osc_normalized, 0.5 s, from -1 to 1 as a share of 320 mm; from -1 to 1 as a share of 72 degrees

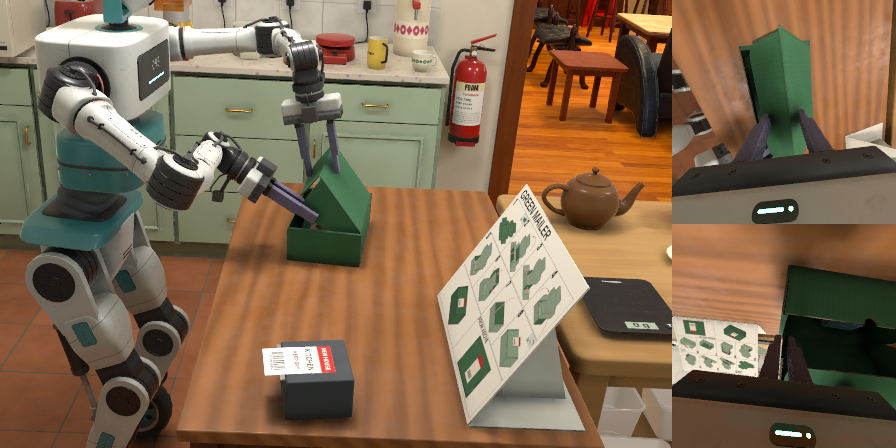R 518 -87 915, 86 -1 -51, 2 100 1, 12. L 527 12 987, 21 0 -98, 98 0 21, 52. Base. Camera 722 -1664 1614, -9 91 -41, 99 12 5

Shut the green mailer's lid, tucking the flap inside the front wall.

[-0.039, 0.006, 0.000, -0.009, 0.076, -0.007, 0.53, 0.000, 0.000, 0.000, 0.000, 0.000, 0.000, 0.19, 0.000, 0.000, 0.000]
